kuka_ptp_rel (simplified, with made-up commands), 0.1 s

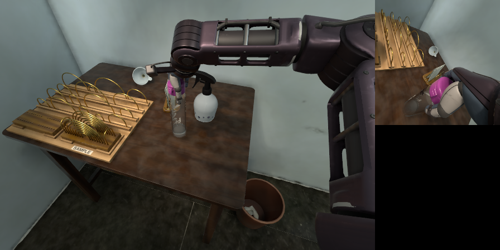R joints 114 34 -105 103 74 -69 70, 550 -71 940, -1 0 -100, 100 6 -1, 45, tips 12 10 105, 18 68 105, 4 68 105, -10 62 102, -23 64 91. Torso joints 522. Base. Head -12 46. Camera 130 -18 1245, 68 -14 -72, -20 -98 0

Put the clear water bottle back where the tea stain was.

PTP_REL {A1 0.63, A2 -4.27, A3 -0.65, A4 -2.11, A5 0.92, A6 0.21, A7 2.09}
GRIP(30.0)
SET_torso({t1 -1.0})
